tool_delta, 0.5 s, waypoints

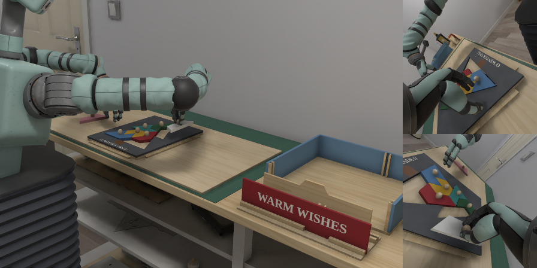R -70 525 1545, -1 100 -1, -52 0 85, 9, tips 13 27 104, 20 49 106, 5 49 105. L -315 531 1594, 5 100 2, -75 2 66, 39, tips 13 -13 105, 20 -65 105, 5 -65 105. Base. Camera 1409, 1 35 94, 100 -2 0

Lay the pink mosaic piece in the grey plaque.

R528556501500500452491t502509497i499495498m500496498 L465625499497502422501t500500500i500500500m501500500 B500500500
